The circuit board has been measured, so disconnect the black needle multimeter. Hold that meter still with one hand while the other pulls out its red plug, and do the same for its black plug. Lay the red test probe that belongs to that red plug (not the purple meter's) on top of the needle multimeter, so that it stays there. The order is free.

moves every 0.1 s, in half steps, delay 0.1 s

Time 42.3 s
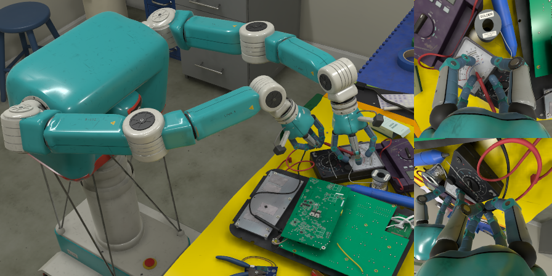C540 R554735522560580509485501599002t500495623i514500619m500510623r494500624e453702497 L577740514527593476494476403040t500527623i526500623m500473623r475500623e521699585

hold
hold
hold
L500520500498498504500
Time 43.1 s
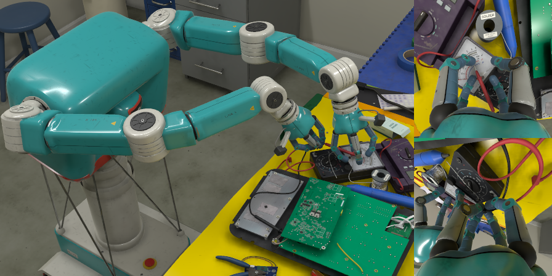C540 R554735522560580509485500599002t500495623i514500619m500510623r494500624e454702497 L577740514525594476499476403042t500527623i526500623m500472624r473500623e521698585

L492500510498472512500m500483502
L492502512498470512500m500487501
L492502512498470512500m500491501
L492504510498472512500m500495501
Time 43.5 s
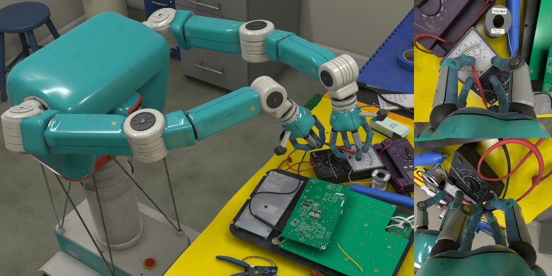C540 R554735522560580509485500599002t500495623i514500619m500510623r494500624e454702497 L576739516523595479521475406051t500527623i526500623m500463626r473500623e521697585

L492504508498476512500m500498500
L494504508498480510500m500501500
L494502504498484506500m500502500
Lm500503500
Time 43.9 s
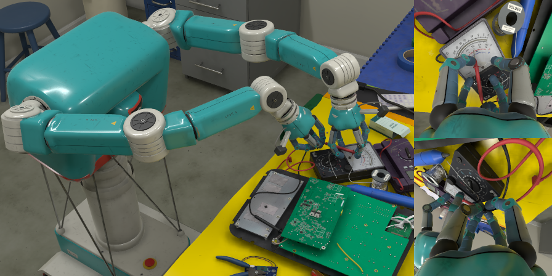C540 R554735522560580509485500599002t500495623i514500619m500510623r494500624e453702497 L574739518519597482539476411051t500527623i526500623m500463625r473500623e521697585

L498500502m500505499
Lm500506499
Lm500506498
Lm500505499
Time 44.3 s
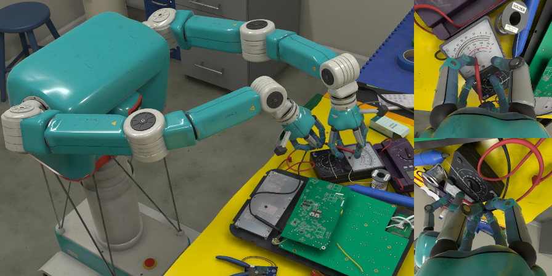C540 R554735522560580509485500599002t500495623i514500619m500510623r494500624e453702497 L574739518518597482543476413046t500527623i526500623m500467625r473500623e521697586

Lm500504499
L500496504500498502500t500495500i495500500m500507499r505500500
L504494510500492502500
L504492512502490502500t500495500i494500500m500506500
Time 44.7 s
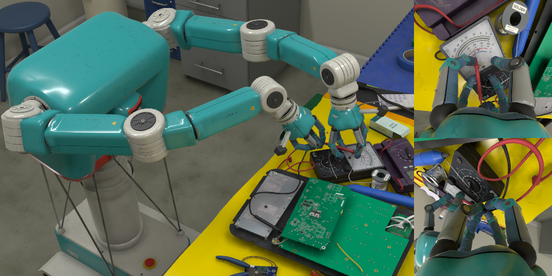C540 R554735522560580509485500599002t500495623i514500619m500510623r494500624e453702497 L574739519518597482543476413040t500527623i526500623m500473624r474500623e521697586

L502492512502492502500t500495500i494500500m500505500r505500500
L500494506t500495500i494500500m500505500r505500500
L500498504500498500500t500495500i494500500m500506500r505500500
Lt500495500i494500500m500505500r505500500
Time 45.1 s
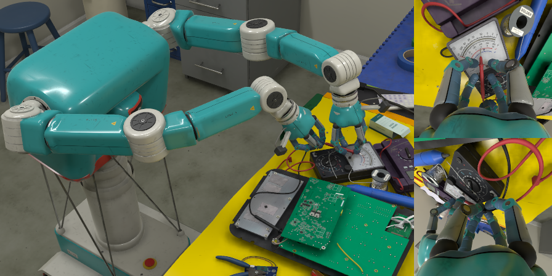C540 R554735522560580509485500599002t500495623i514500619m500510623r494500624e453702497 L575738521517597484548477415027t500520623i519500624m500479623r479500623e521696586

Lt500495500i494500500m500505500r505500500
Lt500495500i494500500m500506500r505500500
Lt500495500i494500500m500506500r505500500
Lt500495500i494500499m500506500r505500500
